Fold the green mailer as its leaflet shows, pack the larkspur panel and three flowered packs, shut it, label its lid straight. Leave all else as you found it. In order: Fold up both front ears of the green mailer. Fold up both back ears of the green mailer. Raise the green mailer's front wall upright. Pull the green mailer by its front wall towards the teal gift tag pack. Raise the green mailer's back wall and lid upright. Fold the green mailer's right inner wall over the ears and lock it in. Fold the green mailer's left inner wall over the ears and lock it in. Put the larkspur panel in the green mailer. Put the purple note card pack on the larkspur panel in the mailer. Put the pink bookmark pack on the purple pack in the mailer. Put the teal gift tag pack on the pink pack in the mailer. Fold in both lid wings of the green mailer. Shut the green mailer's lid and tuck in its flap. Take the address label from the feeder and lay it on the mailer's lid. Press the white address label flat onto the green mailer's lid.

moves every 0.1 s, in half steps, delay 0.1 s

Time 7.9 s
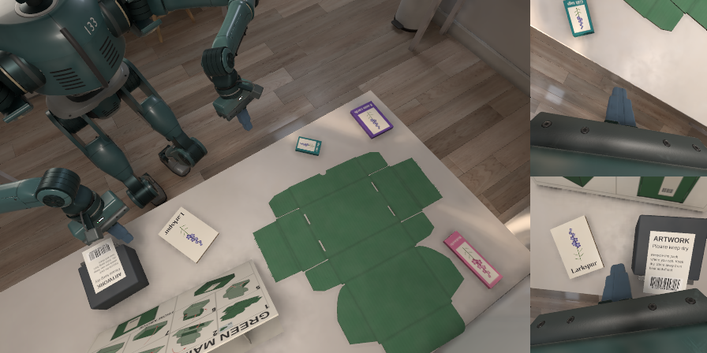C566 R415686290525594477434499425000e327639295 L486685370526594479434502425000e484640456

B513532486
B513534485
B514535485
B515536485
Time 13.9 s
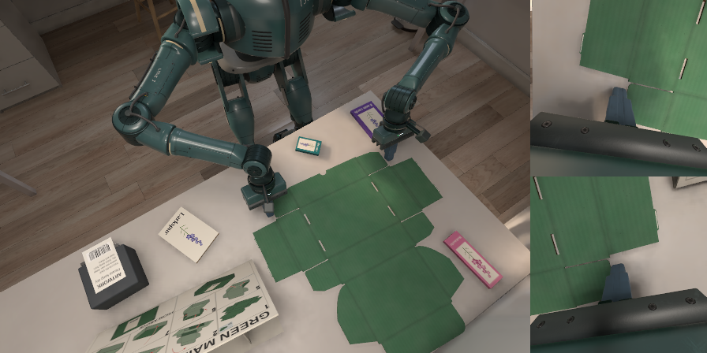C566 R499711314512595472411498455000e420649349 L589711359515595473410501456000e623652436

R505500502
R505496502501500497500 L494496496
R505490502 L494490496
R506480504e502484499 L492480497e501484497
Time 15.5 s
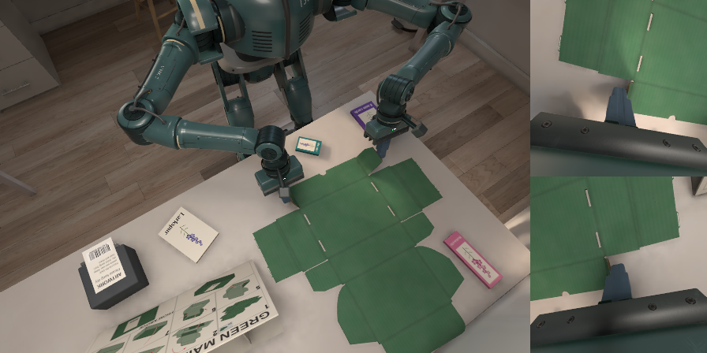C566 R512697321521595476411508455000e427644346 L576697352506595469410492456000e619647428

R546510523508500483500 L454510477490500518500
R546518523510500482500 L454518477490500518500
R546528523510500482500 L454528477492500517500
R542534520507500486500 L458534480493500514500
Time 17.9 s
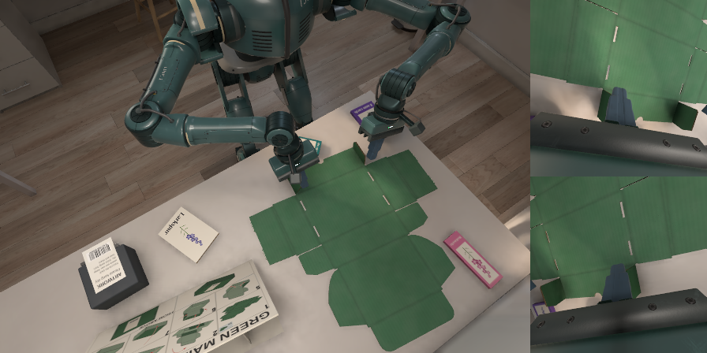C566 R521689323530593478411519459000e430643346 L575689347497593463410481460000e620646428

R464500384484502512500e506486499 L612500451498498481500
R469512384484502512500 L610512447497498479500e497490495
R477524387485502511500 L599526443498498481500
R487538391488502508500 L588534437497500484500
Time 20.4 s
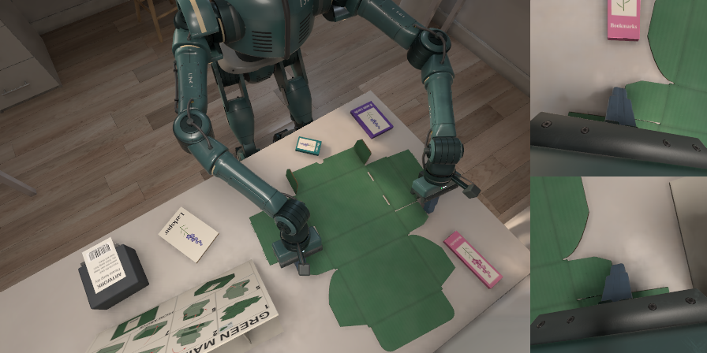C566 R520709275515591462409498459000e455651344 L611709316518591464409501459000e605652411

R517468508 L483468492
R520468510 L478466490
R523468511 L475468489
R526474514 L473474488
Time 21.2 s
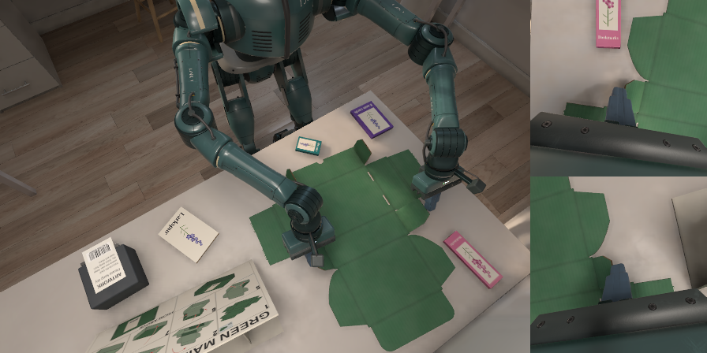C566 R526696278516591463409500459000e458645344 L605697313517591462409500459000e603647408

R544504519509500485500 L455504479493500514500
R545506521508500483500 L453506480493500514500
R547510520508500483500 L453512480492500517500
R548520522508500483500 L453520480493500519500
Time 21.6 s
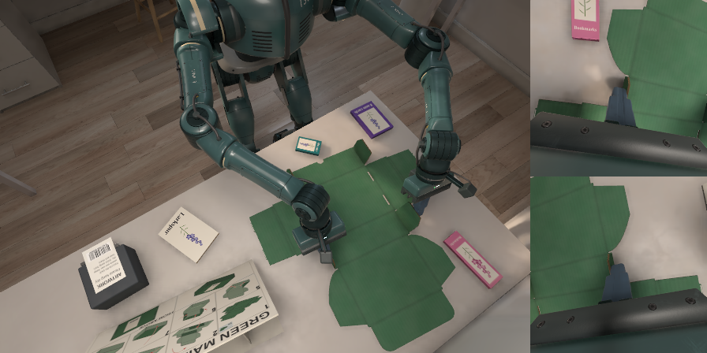C566 R535697282526591467410511459000e460647345 L596697309507591458409489459000e601648407

R548528522508500483500 L452528478492500517500
R541534518507500486500 L458534480493500514500
R535536515504500489500 L466534483494500511500
R527534512 L473534488
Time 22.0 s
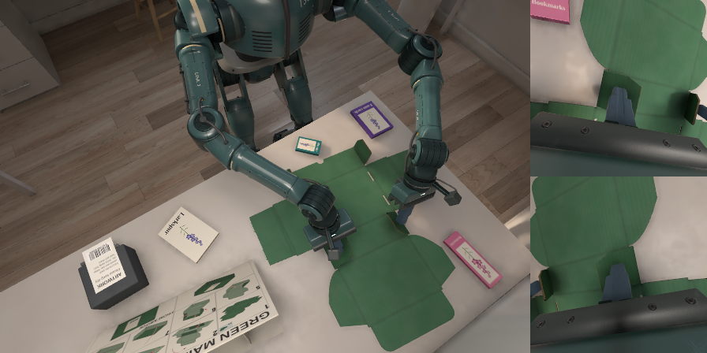C566 R545702286537589472412524460000e464651346 L586703305496589454412476460000e598653405

R519532509501500497500 L481532491
R509520505 L491522495
R503508501
hold
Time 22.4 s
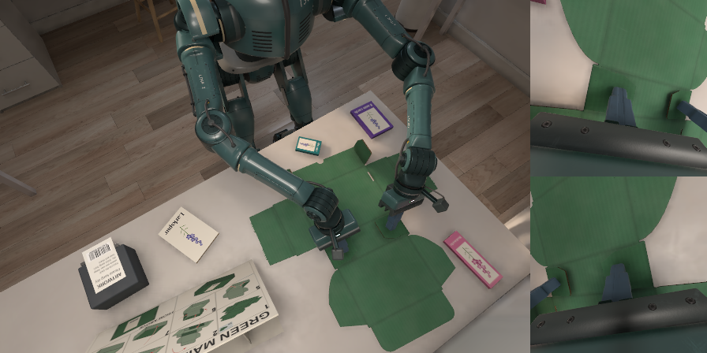C566 R549708288539588473412527460000e467655347 L582708303494588453412473461000e595656403

hold
R496482500 L503484503
R490460498 L510462507
R480436496 L518436511
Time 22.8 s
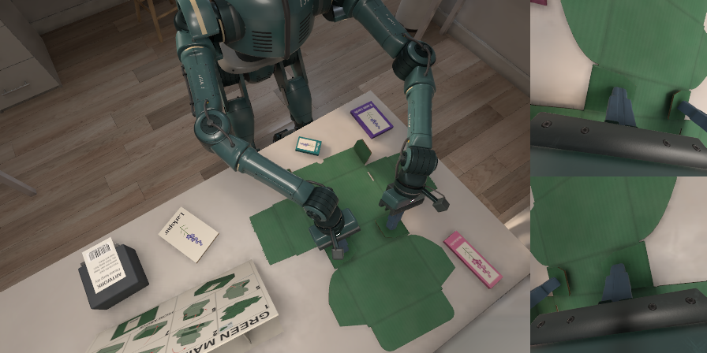C566 R548705288539588473412527460000e465653346 L583705304494588453412473461000e596654404

R479426497503502501500 L521424517502496499500
R485434511510522507500 L517424527509476500500
R498450529518544511514 L508432541514456502514
R508470545524554513508 L499452555518444505510
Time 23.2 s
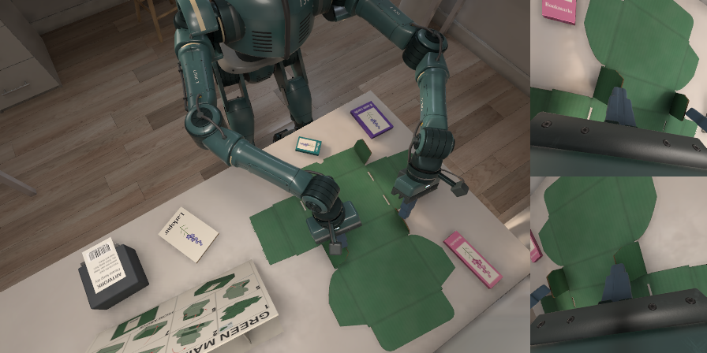C566 R545692289534590473408526471000e463647345 L586691308499590456417474450000e600648406

R511484548527556510518 L491472566519442507523
R517502552528556504500 L481490573518442510500
R522518554530556499523 L474500578517440512531
R525526554530556497500 L471508581516440515500
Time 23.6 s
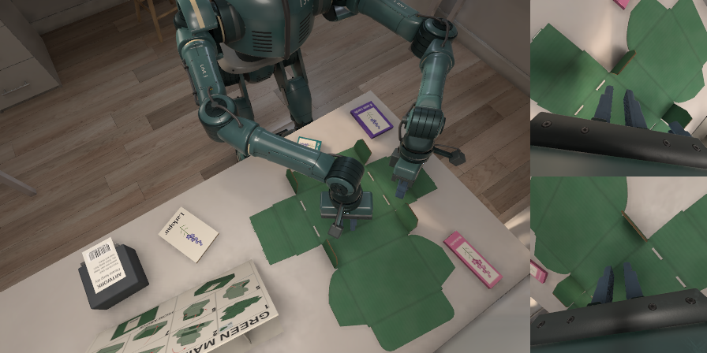C566 R549691301519597482405522520026e473642348 L582686324510595470452479415028e604642410

R526528556530556497518 L470510582516442515529
R527526558529556496500 L470510584516442517500
R527526558531556495517 L468510583516442517526
R526526556531556495500 L468510583517440514500
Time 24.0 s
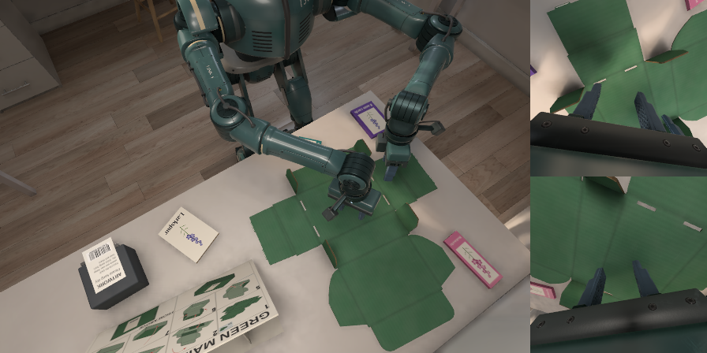C566 R554696312517598494419518556049e477645349 L577687339509598483488484402060e608643413

R528526555530556497517 L468508583517442514524e518506520
R530524555529556496500 L467508581516442515500e519508522
R529522553529552496500 L469506576516444515500e520508524
R515514533519534498500 L479506549511464510500e510508513
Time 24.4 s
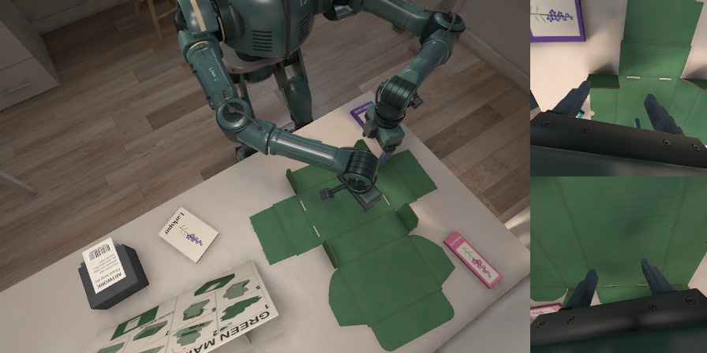C566 R560702325522597509453502588070e480650351 L570689358503600498536497407088e613645418

hold
R500500500 L497502503
hold
R500506500 L500506500
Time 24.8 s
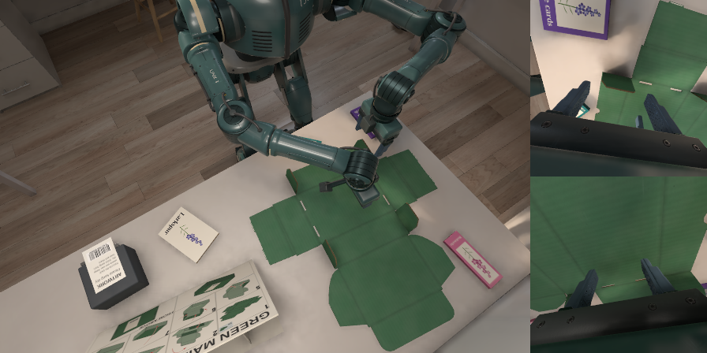C566 R561702326522597511458500591070e480651351 L568689361501600500541500409088e613646419

R500528500 L497532499
R502552499 L497558499
R502554499 L499560498
R502540499 L502540495
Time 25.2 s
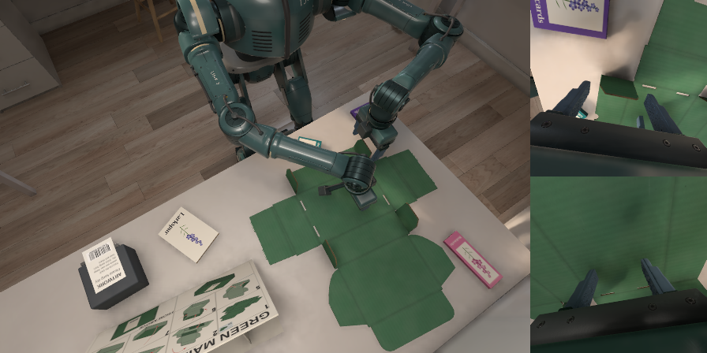C566 R561710326522597511458499591070e481655352 L568698361501600500541500409088e613650419

R500524500 L505516487
L509500476
L514482469
L516468464500500500496
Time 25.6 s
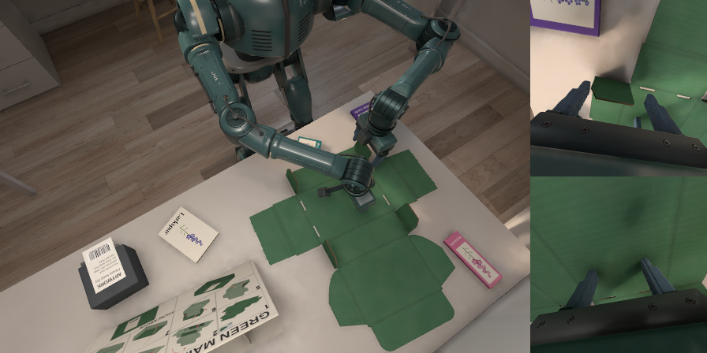C566 R561710326523597510458500591070e481655352 L570698357501600500541500409089e612650418

L521464455
L524470447498500501489
L527482444
L527492444497500499488
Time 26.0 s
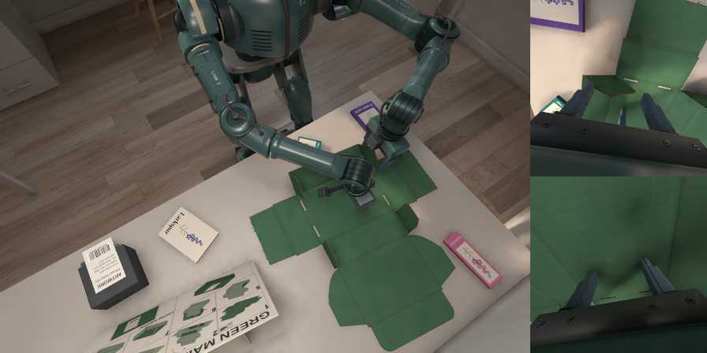C566 R561710326523597510458500591070e481655352 L573692349500600501541501409075e609647414

L524504447
L523516450497500499494
L525526449
R500514500501500502492 L523534450
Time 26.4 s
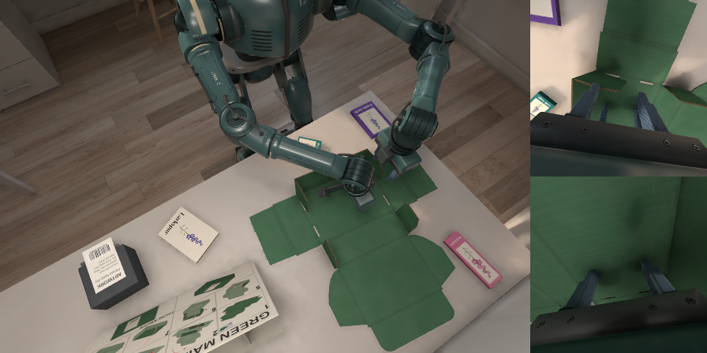C566 R561710326523597510458500591070e481655352 L578693338500600501540500409060e602646408

R501474502 L515528466
R500426509500500500489
R496390526
R490398544
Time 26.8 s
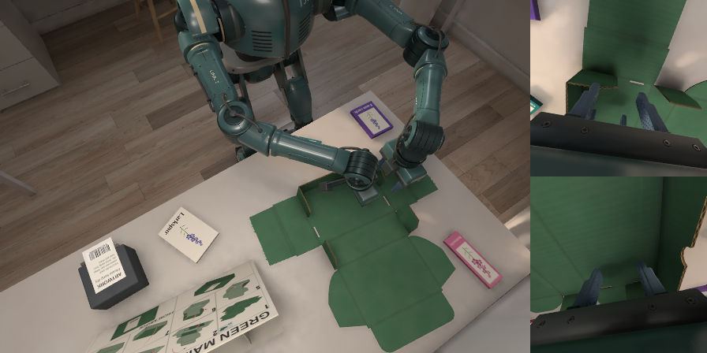C566 R561697329523597510458501591056e478649350 L580695334500600501540501408060e599646405

R480432566
R472466579
R474502567
R483532543503500501497
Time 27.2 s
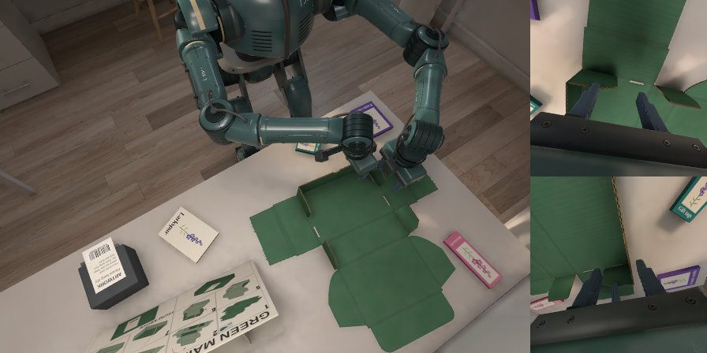C566 R556689343523597510458501591056e470646347 L580695334500600501540501408060e599646405

R490560518 L502512499499498498500
R497570503500498500477
R501554497
R503530497500500500460
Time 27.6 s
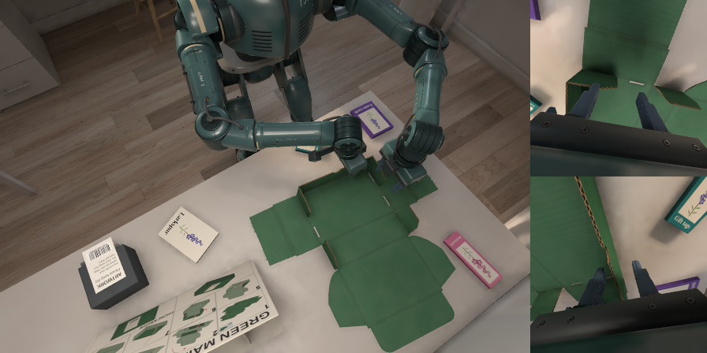C566 R555701345523597510458500591035e468652347 L580695334500600501541501409060e599646405

R504514498501500502465
R502508499
R500504500500500500500
L503508497497500499512
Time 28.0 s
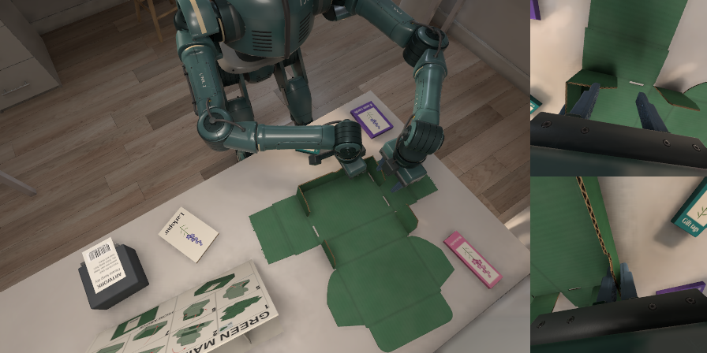C566 R556702345522597510458500591004e468653347 L580695334500600501541501409060e599646405

R498504501 L506488489492500497500
R497504503 L510466480486500493526
R493504514 L515460466483500492500
R487504528 L519474456483500492510
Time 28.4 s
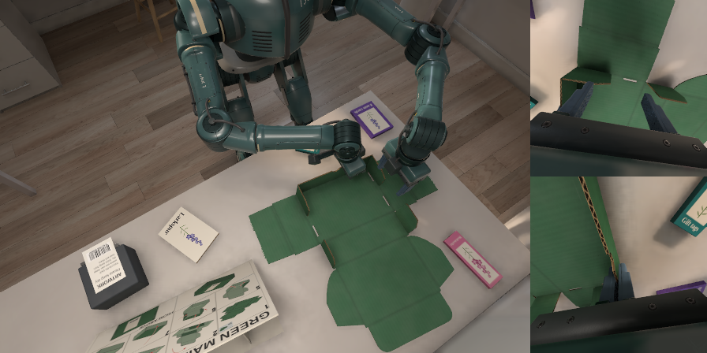C566 R555702346523597510458501591003e467653347 L582690330503600494541493409087e599643405

R481504540 L521496451482500490500
R477504546 L520512453482500490500
R480504542 L516522468484500494500
R485504534 L508524483489500496500
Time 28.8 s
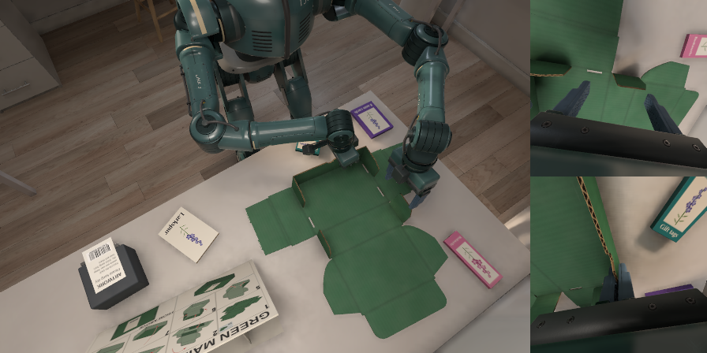C566 R552702353523597509458502591003e464654346 L586690321509598483540481410089e597643403

R491504519 L502516495
L500506500497500499500
R499504503 L500502500
hold
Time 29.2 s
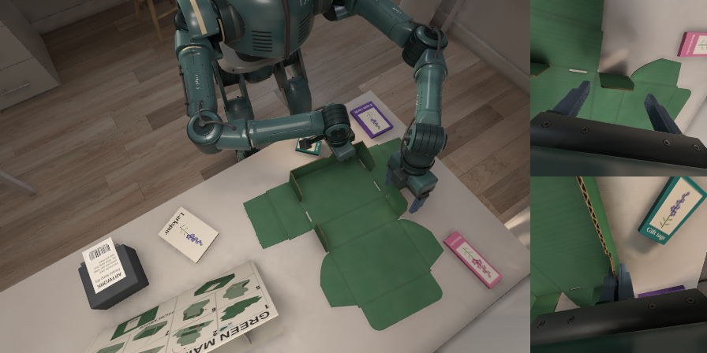C566 R550702357523597510458501591003e462654346 L586693320510597479540477411089e598645404

L499504498
L506524495
L512544492
L509550496
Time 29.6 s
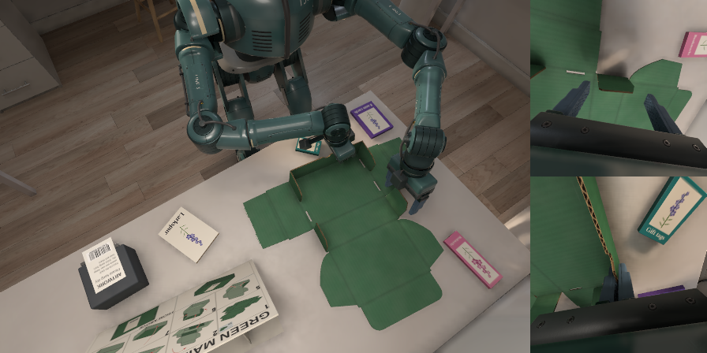C566 R550702357523597510458501591003e462654346 L587696320510597479540477411089e597646404

L502540504
L494520516
L489500525
L486478531503500501500
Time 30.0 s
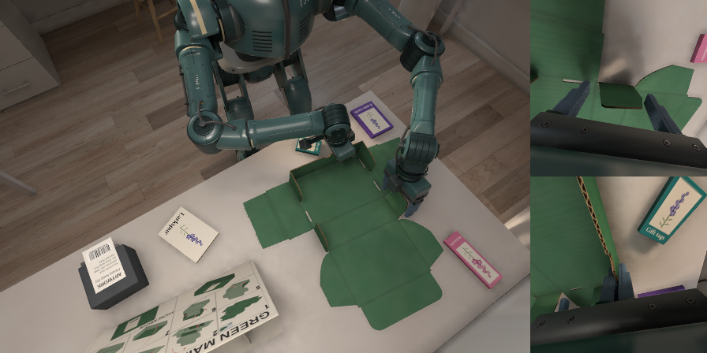C566 R550702357523597510458501591003e462654346 L587702321510597479540477411089e598650405

L484464536508500503496
L478460543511500506500
L476464548514500507485
L474474549517500508500
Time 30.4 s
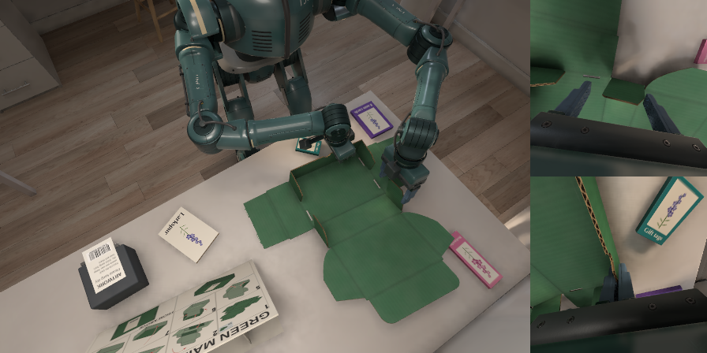C566 R550702357522597511457500590003e462654346 L583695329508598484540482410081e603647408

L474486549519500509480
L475498547521500508500
L479510545521500508488
L481524544514500507500
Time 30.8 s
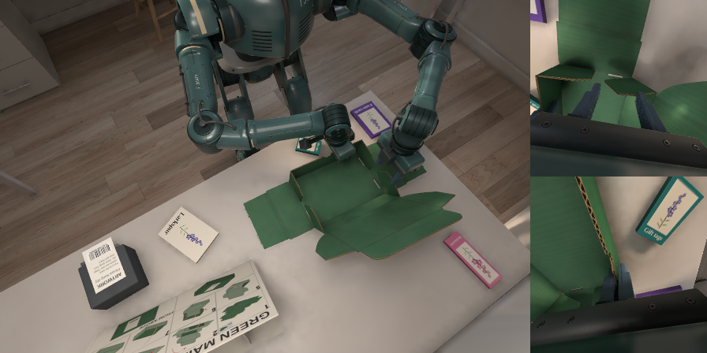C566 R550702357522597511457500590003e462654346 L578691338503600495541495409053e604645410

L483532543
L487536530
L495534513
L501528502
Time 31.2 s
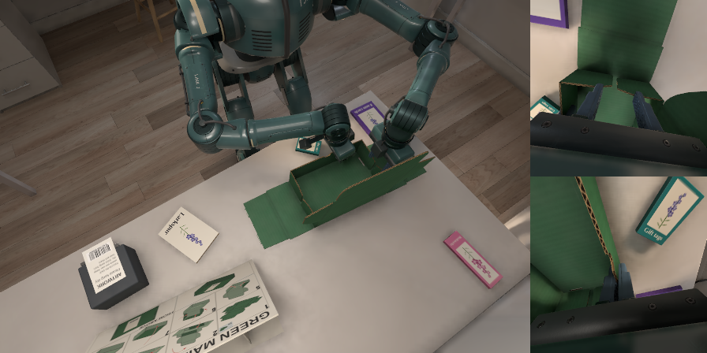C566 R550702357523597511457500590003e463654346 L575695346501600498541498409049e608648413

hold
hold
R501492497500500500521
R497476497500498500500
R488442492
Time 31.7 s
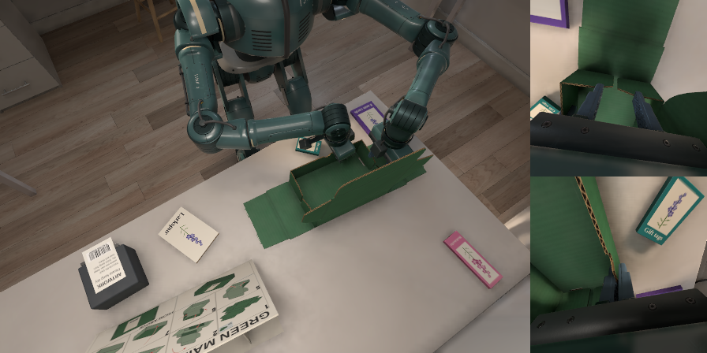C566 R550702357522597511457500590004e463654346 L575695346501600499541498409049e608648413

R474424481498496501507
R446438459486478502500
R425466438473458504497
R413482426468448506500
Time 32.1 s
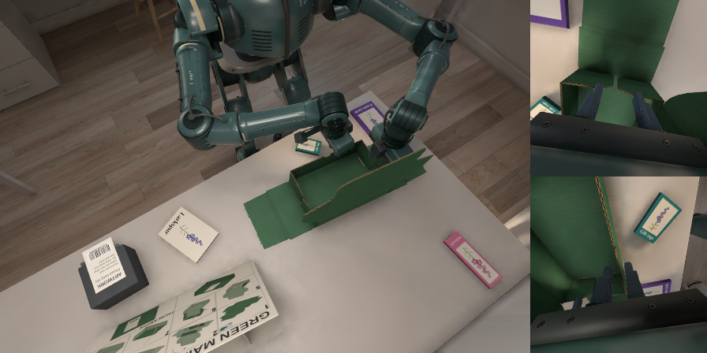C566 R541688352521598506447506584018e453646344 L575695346501600499541498409049e608648413

R413486426468446506496
R415490425468446506500
R416496424466446507497
R420506422467446509500
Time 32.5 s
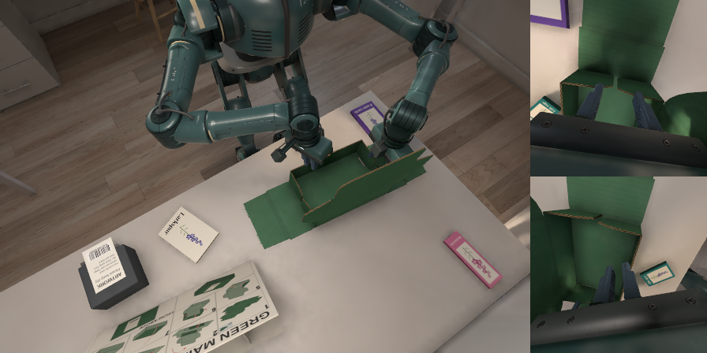C566 R523685336518598490418520554011e436643344 L575695346501600499541498409049e608648413

R421516424468446512500
R423530423471446513500
R425540422472446515497
R425548422471446518500e434506524
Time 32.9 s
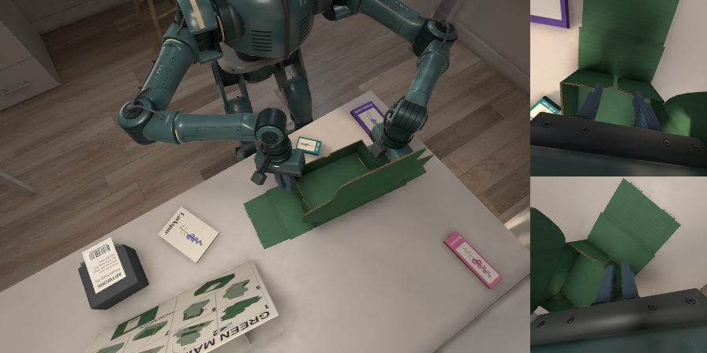C566 R506689320517595475403521513006e421645348 L575695346501600499541498409049e608648413

R427552423471446518495
R430552424470448516500
R435552431474452516500
R449548446480462514500
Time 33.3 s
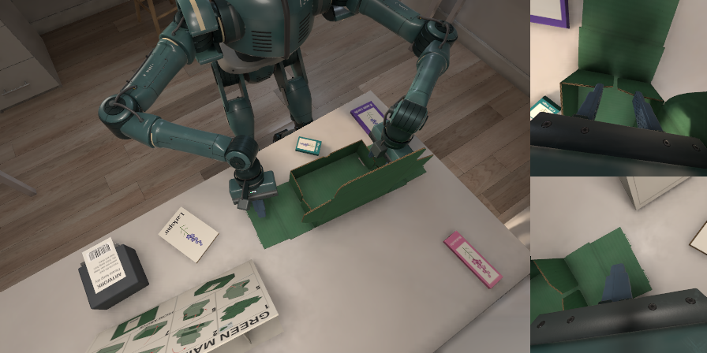C566 R490700305518591462404508472000e409648354 L575695346501600499541498409049e608648413

R466546460486474509500
R484544479491486504500
R496540491496494502500
R502526499
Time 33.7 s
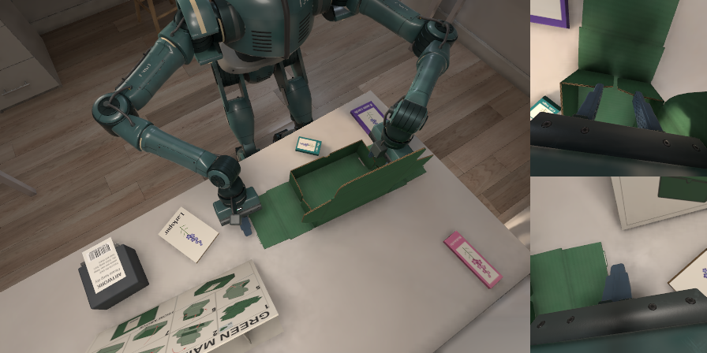C566 R484709298520588457410499456000e407651356 L575695346501600499541498409049e608648413

hold
hold
R511504506
R519502513
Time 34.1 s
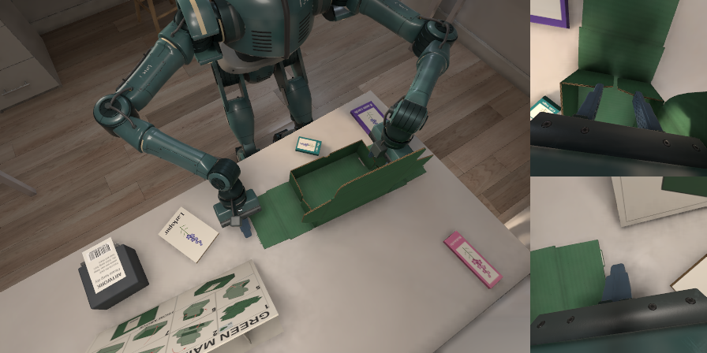C566 R484711298520588457410499456000e407651356 L575695346501600499541498409049e608648413

R525502515
R517502508500502500500
R512502503
R507500501502500499500
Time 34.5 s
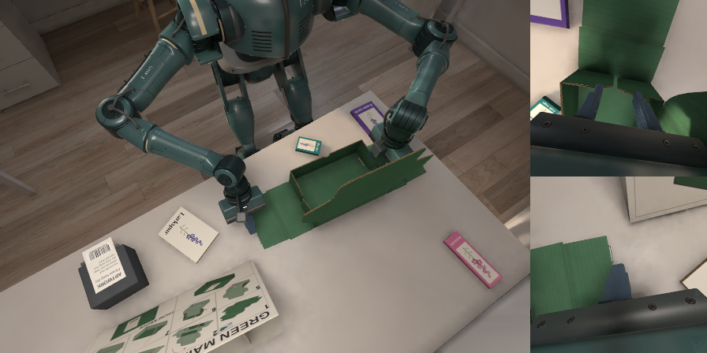C566 R487711301519588457410498457000e408651355 L575695346501600499541498409049e608648413

R507494501
R507488501
R510478502
R512468503
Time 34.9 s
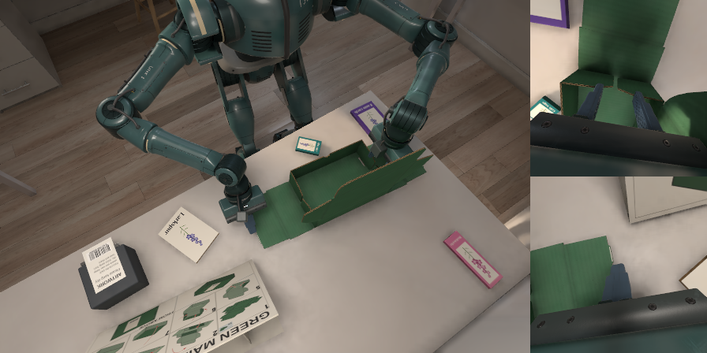C566 R487709301519588457410498457000e408651354 L575695346501600499541498409049e608648413

R518456505
R521446508e508476494
R527442512e514476491
R534444513e519478489
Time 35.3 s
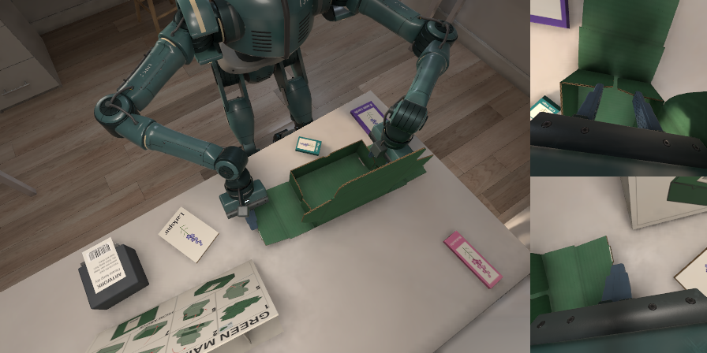C566 R489701302519588457410498457000e409648354 L575695346501600499541498409049e608648413

R543458517e526484486
R543472517e526488486
R510502502e502500499
R467530482
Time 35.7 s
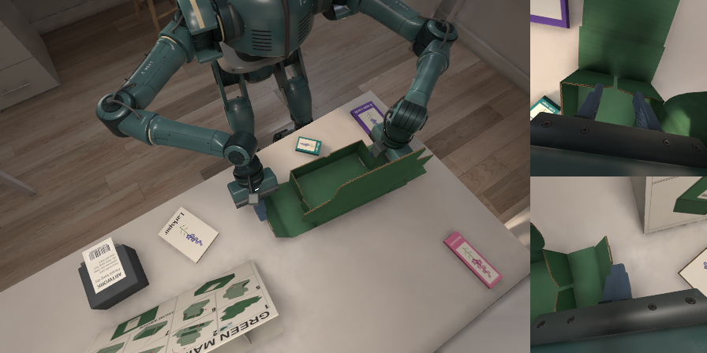C566 R496691305519588457410499457000e413644352 L575695346501600499541498409049e608648413

R442550470
R444560469
R464568479
R490570492
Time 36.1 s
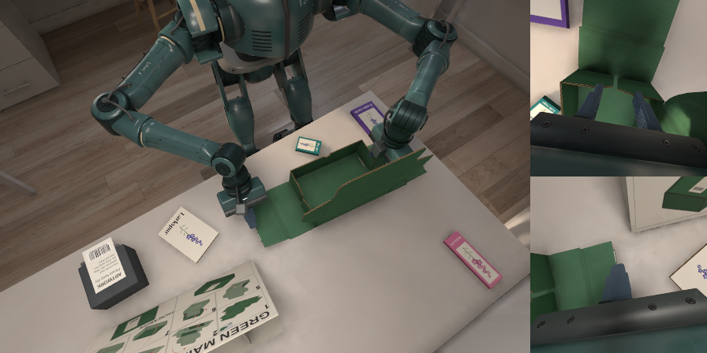C566 R487699301520588457410499456000e407647355 L575695346501600499541498409049e608648413

R512548503
R527518510
R527486512
R522462510
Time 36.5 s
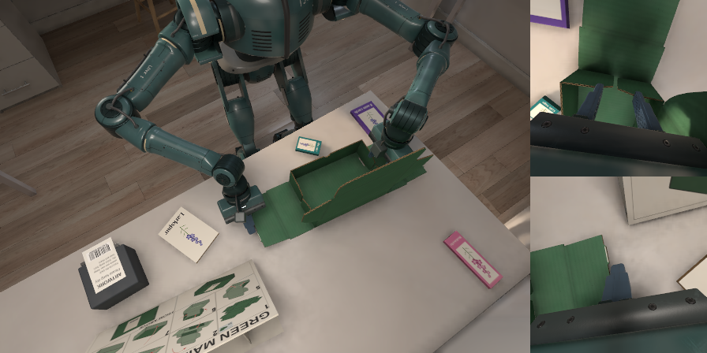C566 R488709301520588457410499457000e409651354 L575695346501600499541498409049e608648413

R527448512
R533444514e519476489
R541440518e524472485
R553434524e534472482
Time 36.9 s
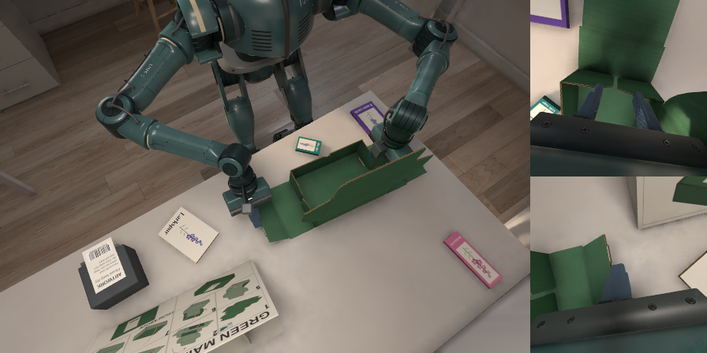C566 R492698303519588457410499457000e412646352 L575695346501600499541499409049e608647413

R566436529e548474480
R578436535500500500520
R578450535500500500500
R572464531502500499536
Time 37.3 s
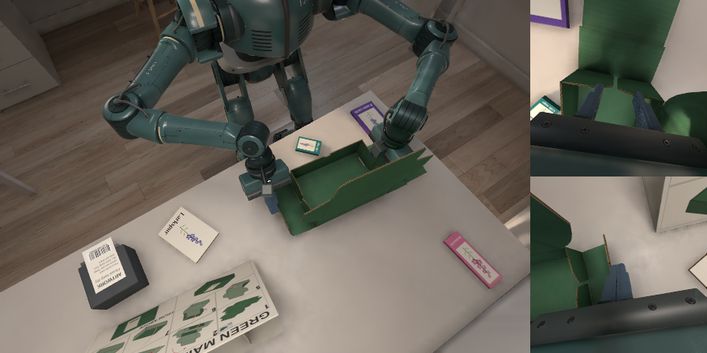C566 R506684310519588457410499457008e423640348 L575695346501600499541498409049e608648413

R564482528
R558492526502500499538
R553508524506500504500
R549522519514498507538
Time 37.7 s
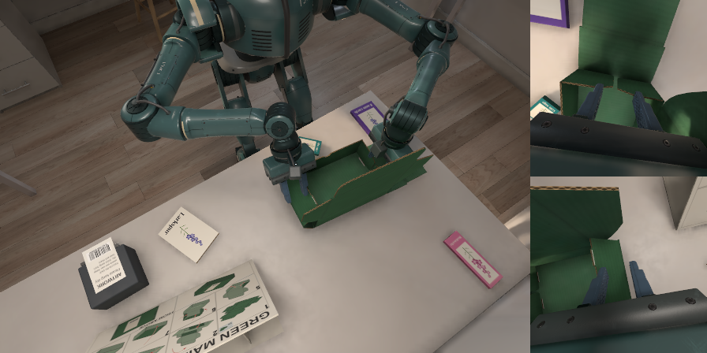C566 R519680316519589458410499457044e435639345 L575695346501600499541498409049e608648413

R538538516518498510500
R525550511518500510522
R513564514517500508500
R506572517517500508508
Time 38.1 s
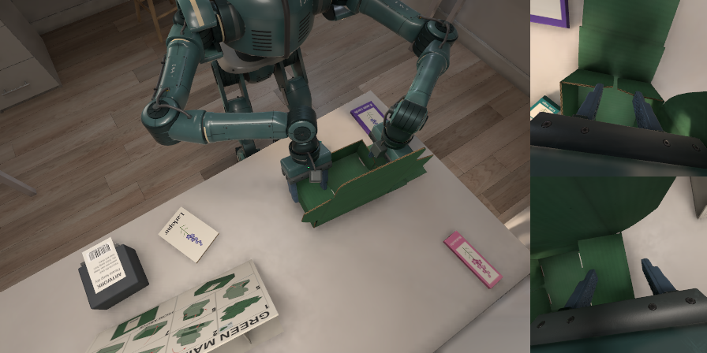C566 R526688320514594469410499457080e444642344 L575695346501600499541498409049e608648413

R510560517514500507500
R517544512511500506486
R516534506
R506534499501500502480
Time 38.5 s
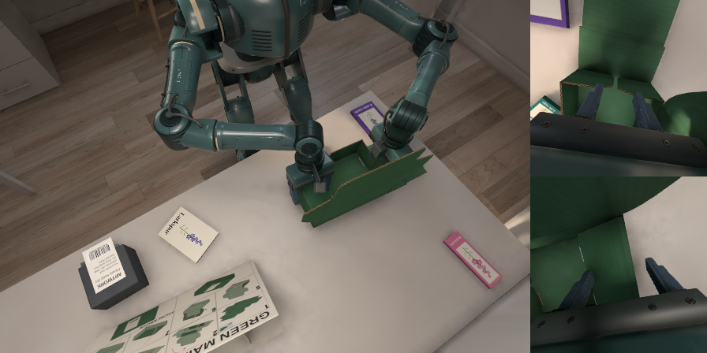C566 R528699323510597478410500457075e448647344 L575695346501600499541498409049e608648413

R495534494492500497500
R487532491486500493484
R484528490481500493500
R483520488481500491480
